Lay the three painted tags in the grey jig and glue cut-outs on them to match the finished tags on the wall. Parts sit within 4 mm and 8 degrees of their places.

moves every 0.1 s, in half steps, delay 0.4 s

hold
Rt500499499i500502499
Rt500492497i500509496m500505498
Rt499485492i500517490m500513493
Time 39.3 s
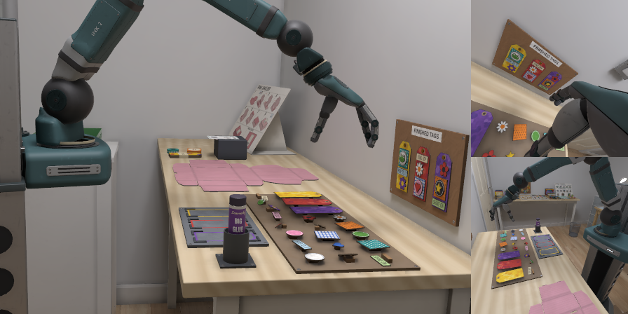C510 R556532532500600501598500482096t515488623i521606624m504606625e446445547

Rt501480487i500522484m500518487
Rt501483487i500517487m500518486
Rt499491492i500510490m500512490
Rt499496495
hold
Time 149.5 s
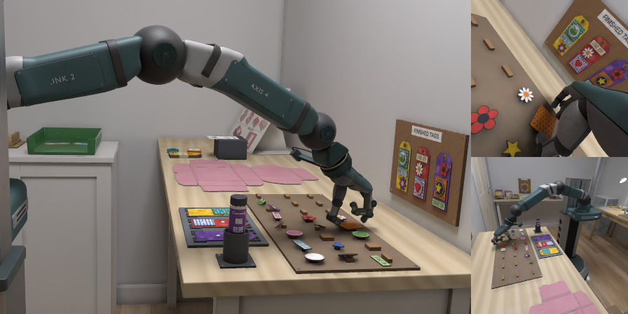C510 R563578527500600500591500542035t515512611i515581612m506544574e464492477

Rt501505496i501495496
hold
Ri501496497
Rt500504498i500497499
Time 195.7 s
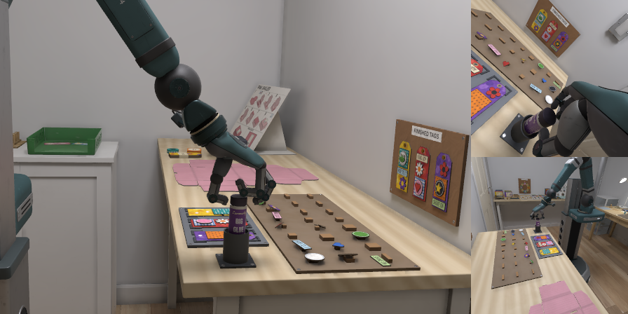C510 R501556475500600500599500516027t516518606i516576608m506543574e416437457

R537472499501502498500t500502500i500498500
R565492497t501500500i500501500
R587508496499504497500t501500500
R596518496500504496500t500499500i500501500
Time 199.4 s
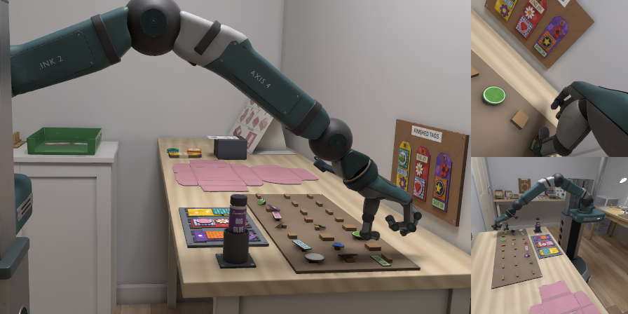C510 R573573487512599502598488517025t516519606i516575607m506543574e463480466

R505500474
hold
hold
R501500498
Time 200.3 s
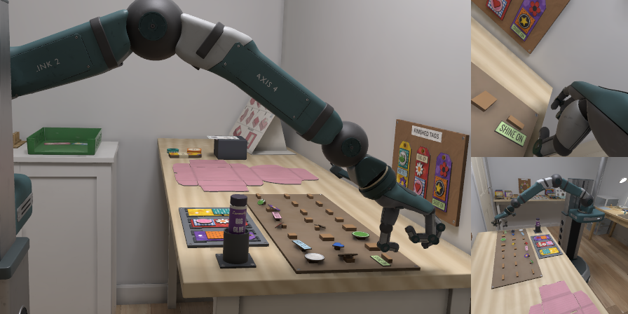C510 R577573472512599501599488508025t516519606i516575607m506543574e465482459

R481500561500490500500
R487498546500492500500
R494500528
hold
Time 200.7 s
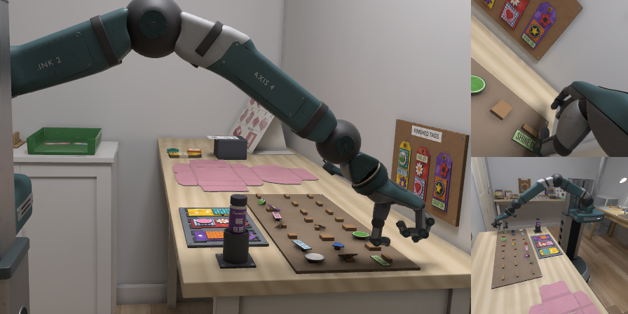C510 R575573481512599502598488513025t516519606i516575607m506543574e464481462

R499500502
hold
R501500498
R504500482500502500500
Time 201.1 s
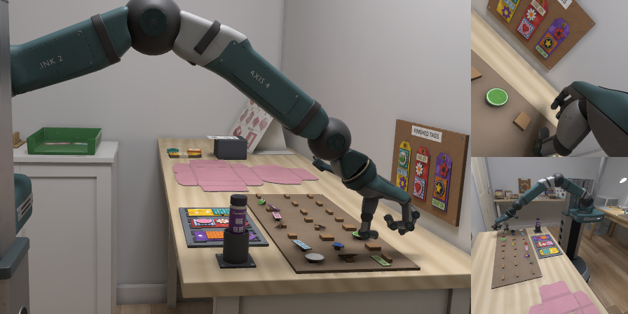C510 R572573490512599502598488518025t516519606i516575607m506543574e463480466

R510500463500506500500
R515498444500508500500
R517500432500510500500
R517500438500510500500
R511500453500508500500
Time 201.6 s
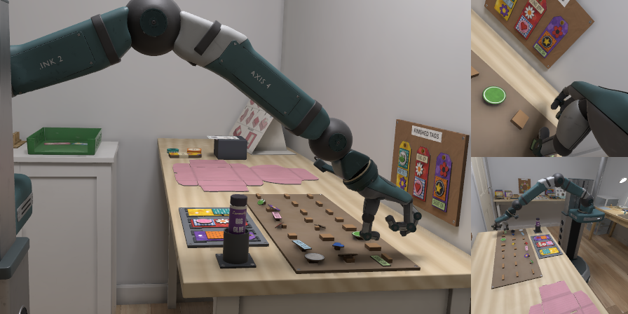C510 R573573487512599502598488516025t516519606i516575607m506543574e463480466

R505500474
hold
R501500498
R501500498
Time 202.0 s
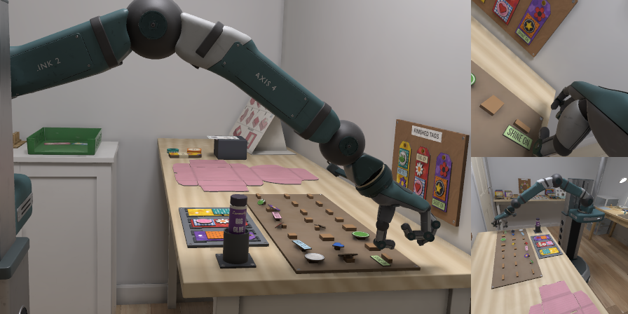C510 R577573474512599501599488509025t516519606i516575607m506543574e465482460

hold
hold
R496500518500498500500
R490500537500494500500
R484498558500490500500
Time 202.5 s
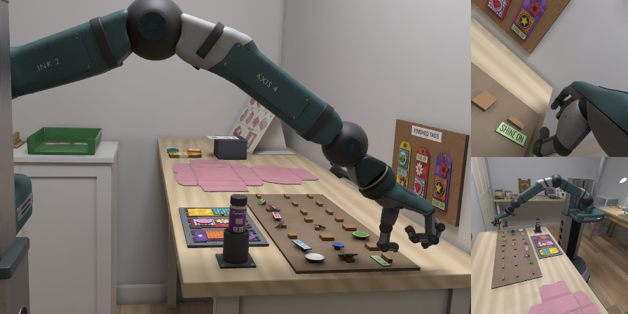C510 R577573472512599501599488508025t516519606i516575607m506543574e465482459

R480500569500490500500
R481500561500490500500
R487500546500492500500
R494500528
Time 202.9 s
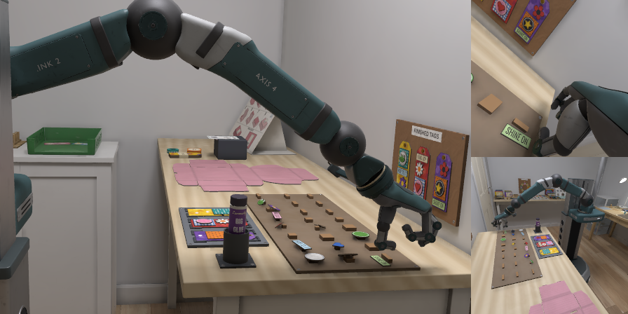C510 R576573476512599501599488510025t516519606i516575607m506543574e465482461

hold
hold
hold
R504498482500502500500
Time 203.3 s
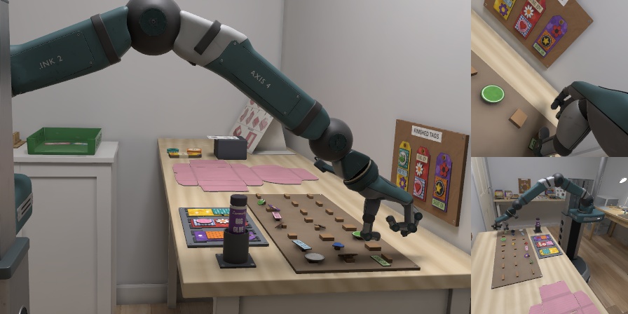C510 R573573488512599502598488517025t516519606i516575607m506543574e463480466

R510498463500506500500
R516500442500510500500
R517500432500510500500
R515500437500510500500
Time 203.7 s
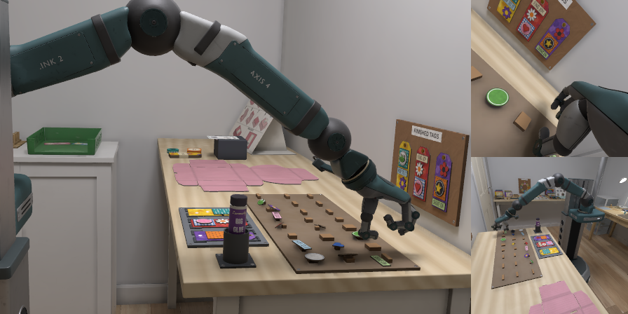C510 R573573489512599502598488518025t516519606i516575607m506543574e463480466

R511500453500508500500
R507500475
R504500491
hold
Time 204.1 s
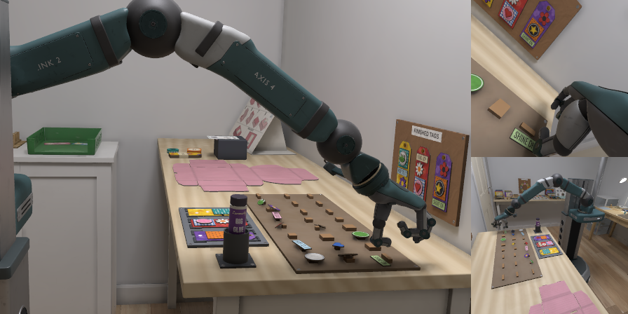C510 R576573477512599501599488511025t516519606i516575607m506543574e464481462

hold
R494500517500498500500
R488500538500494500500
R484498558500490500500
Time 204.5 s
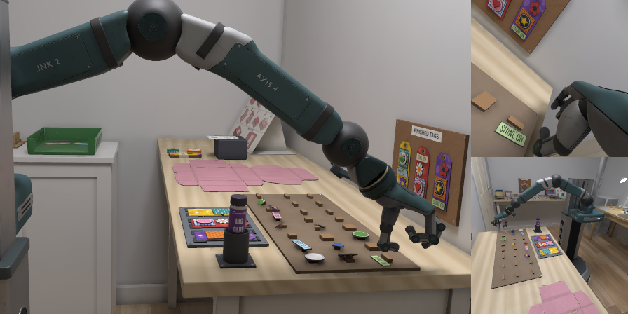C510 R577573472512599501599488508025t516519606i516575607m506543574e465482459

R483500568500490500500
R483500562500490500500
R487500546500492500500
R492500527
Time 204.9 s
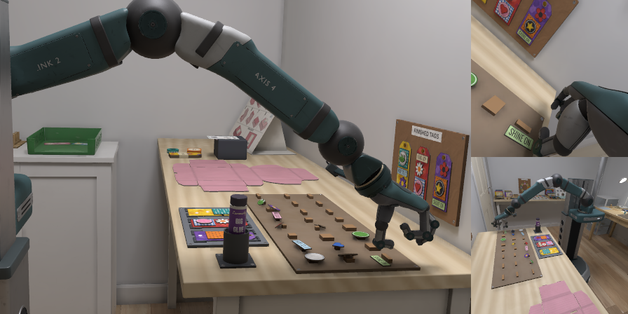C510 R576573478512599501599488511025t516519606i516575607m506543574e465482461

hold
hold
hold
R504498482500502500500
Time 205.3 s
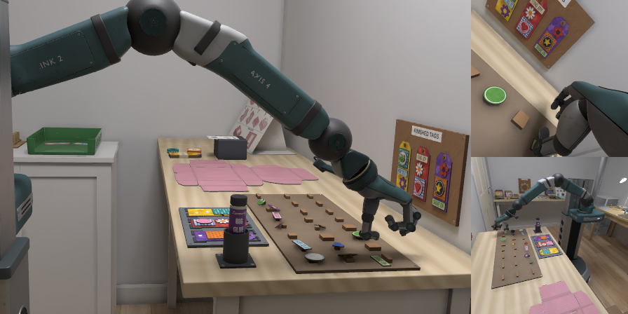C510 R572573489512599502598488518025t516519606i516575607m506543574e463480466

R510498463500506500500
R515500444500510500500
R519500432500510500500
R517500438500510500500
R511500453500508500500
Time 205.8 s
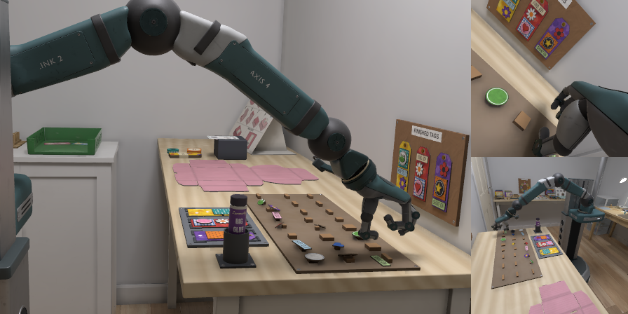C510 R573573488512599502598488517025t516519606i516575607m506543574e463480466

R506500472
hold
hold
hold
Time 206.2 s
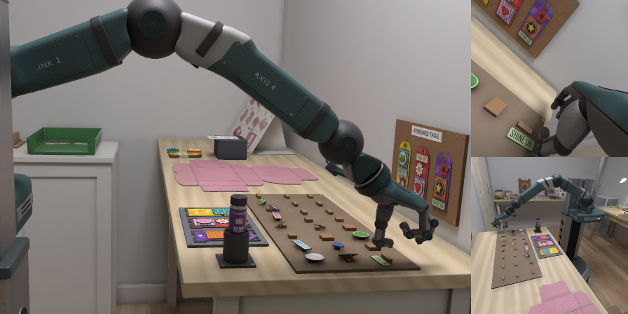C510 R576573476512599501599488510025t516519606i516575607m506543574e465482460

R496500518500498500500
R490500537500494500500
R484500558500490500500
R480500569500490500500
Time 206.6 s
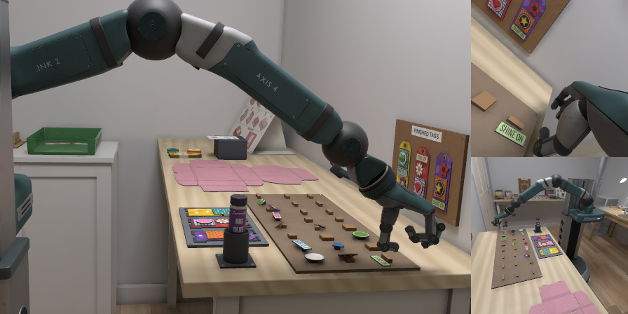C510 R577573472512599501599488508025t516519606i516575607m506543574e465482459

R483500562500490500500
R487498546500492500500
R492500527
hold
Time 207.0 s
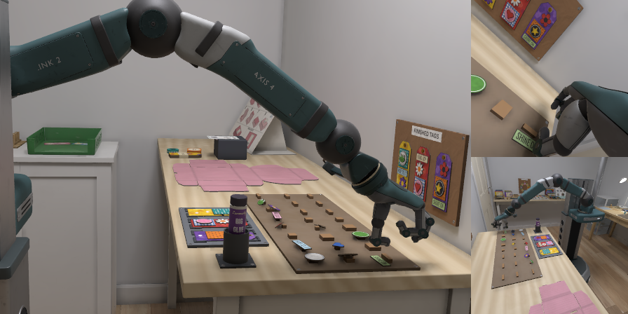C510 R575573481512599502598488513025t516519606i516575607m506543574e464481462

hold
hold
R504498482500502500500
R510500463500506500500
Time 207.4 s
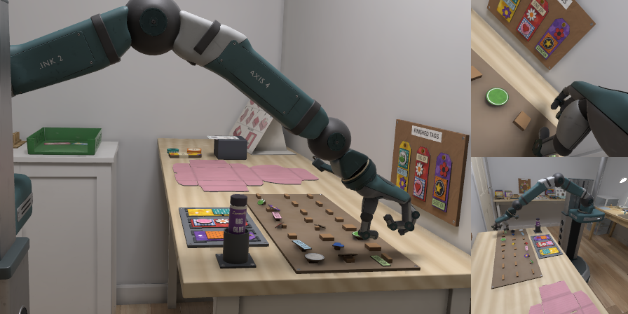C510 R572573490512599502598488518025t516519606i516575607m506543574e463480466

R516500442500510500500
R519500432500510500500
R517500438500510500500
R511500453500508500500
R506500472
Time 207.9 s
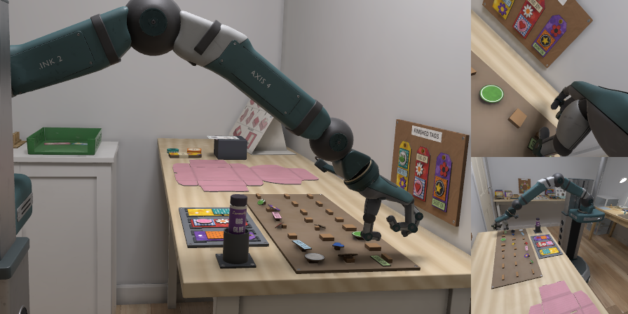C510 R573573486512599502598488516025t516519606i516575607m506543574e464480465

hold
hold
hold
R500520500
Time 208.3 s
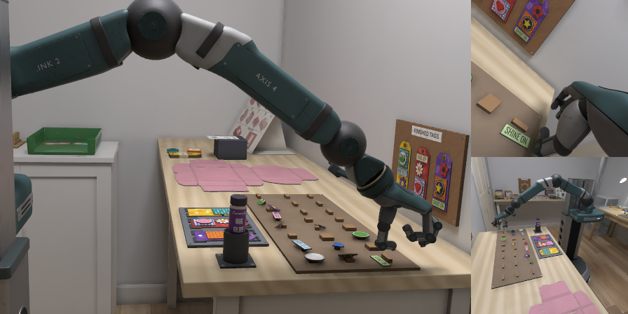C510 R577573473512599501599488509025t516519606i516575607m506543574e465482459

R500538500
R500534500
R500520500
R500512500
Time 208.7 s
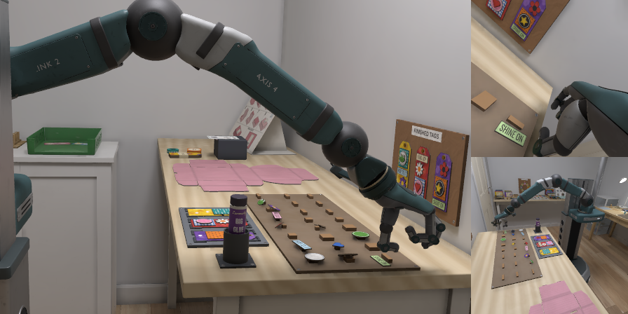C510 R577574472512599501599488508025t516519606i516575607m506543574e465482459

R499510502
R496506509500498500500
R491500518
R488498525500496500500
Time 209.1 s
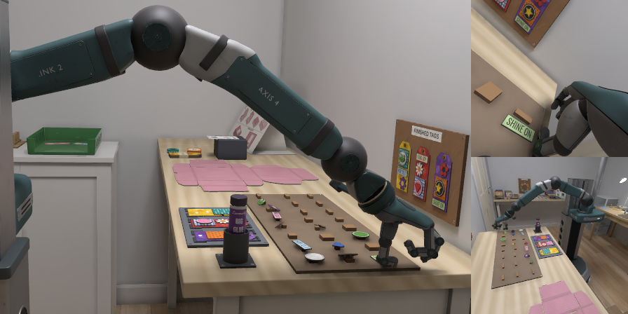C510 R577580472512599501599488508025t516519606i516575607m506543574e467486459

R489500528500496500500
R491500529500496500500
R490500526500496500500
R490498526500496500500
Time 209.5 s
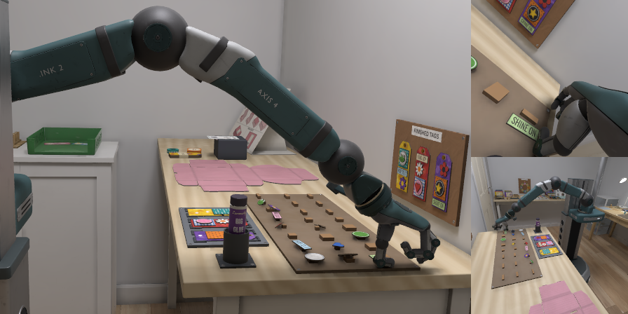C510 R576581475512599501599488510025t516519606i516575607m506543574e467486460

R491498524500496500500
R494496515
R496492505t500505500i500495500
R495482502499498502500
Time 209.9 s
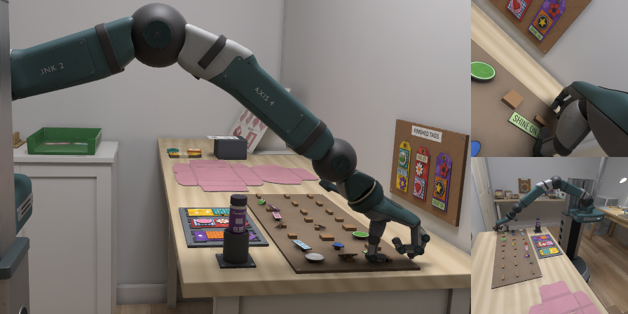C510 R574581481512599502598488513025t516519606i516575607m506543574e466485462

R489474507498498506500i501495500
R475472516496496509500i501495500
R462476522495492513500
R462482522495492513500t501502500
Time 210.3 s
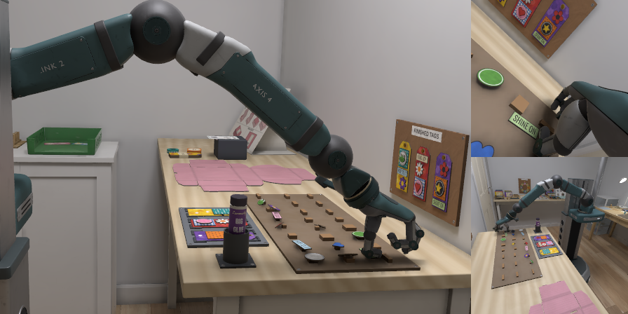C510 R573580483512599502598488514022t516521606i517572607m506543574e465483464

R472488517496494511500t501503500
R486494510t500499500i500499500
Rt500502499i500496499m500500499
R499500502499500502500t500501500i500499500m500501500
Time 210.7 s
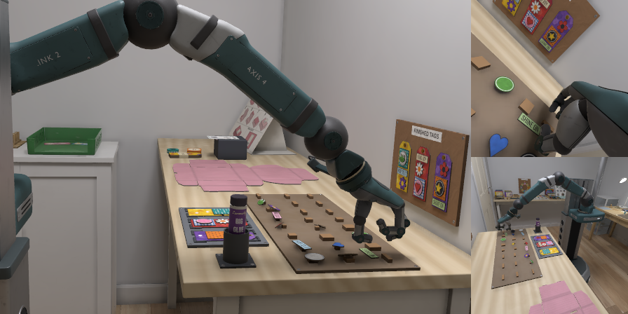C510 R566574487505600499598496519016t516524606i518567607m506543574e462478465

R500500500t500504499i500497499m500500499
Rt500501501i499502501m500500501
R500502500
R500512500
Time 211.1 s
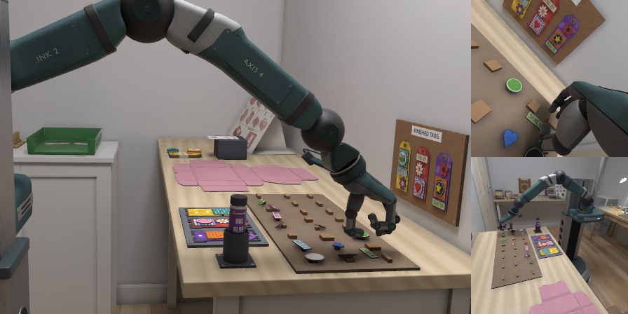C510 R563573488501600498598500521013t517526606i518564607m506543574e461475466

R501522503i500501500
R503528503
R503528503
R502522501
R500520500
